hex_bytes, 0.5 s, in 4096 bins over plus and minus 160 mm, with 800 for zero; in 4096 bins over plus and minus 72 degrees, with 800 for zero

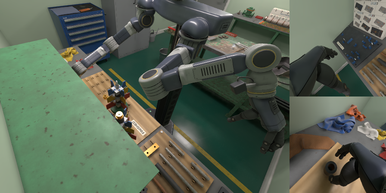R -498 711 684, -14 97 -22, -84 0 54, 57, tips 15 11 124, 24 83 126, 6 83 125, -10 40 66, -22 39 59. L 353 368 200, 0 100 0, -52 0 86, 96, tips 15 12 123, 21 -106 124, 4 -106 125, -13 -107 122, -28 -104 102. Base. Camera 791, 5 74 68, 100 -7 0

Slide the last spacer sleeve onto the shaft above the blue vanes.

7D28129987FC7FE80E8E380086880280079080080079B801800800800800800800800800800800800800000800800800800800800800800800800800800800800800800800800
